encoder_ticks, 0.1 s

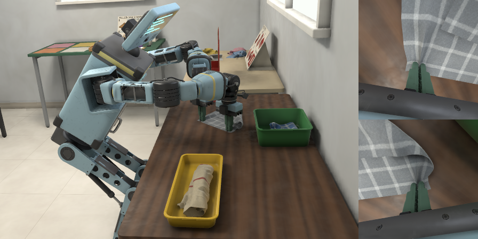R joints 133 36 -99 84 97 -85 -2, 599 -217 14, 0 2 -100, 75 -66 -2, 2. L joints 137 -2 -102 84 103 -78 129, 477 -92 14, 2 -1 -100, 71 -71 2, 3. Torso joints 273. Base. Camera 582 -1757 645, -12 93 -35, 99 11 -6
3557,2461,919,3003,3157,1079,2029,2,3610,2021,889,2999,3217,1155,3510,3,273,0,0,2048

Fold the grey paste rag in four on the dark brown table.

3564,2465,920,3011,3150,1073,2037,3,3611,2014,894,2984,3230,1137,3500,3,273,0,0,2048
